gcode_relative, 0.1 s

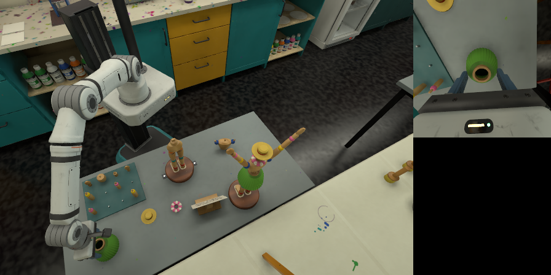R 460 -562 799, 0 0 -100, 78 -62 0, 68. Base. Camera 843 -414 1662, -35 46 -82, 79 61 1

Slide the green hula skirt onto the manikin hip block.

G91 G1 X0.0 Y0.0 Z0.0 A0.0 B0.0 C0.0 S27.7
